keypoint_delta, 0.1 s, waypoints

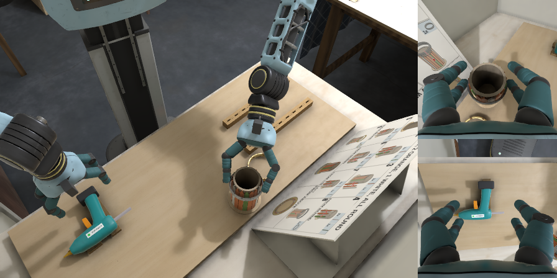R -287 623 312, -1 99 14, 76 -8 64, 91, tips 19 -54 131, 19 53 131, -19 53 131, -19 -54 131. L 62 659 343, -24 50 -83, -96 0 28, 67, tips 19 42 131, 19 -42 131, -19 -44 131, -19 44 131. Base. Camera 777, -2 82 57, 100 3 0

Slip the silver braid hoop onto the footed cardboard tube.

R500500500504500503497500497t500500500i500500500m500500500r500500500 L501560501496500502504500499t500500500i500499500m500516500r500483499 B500500500
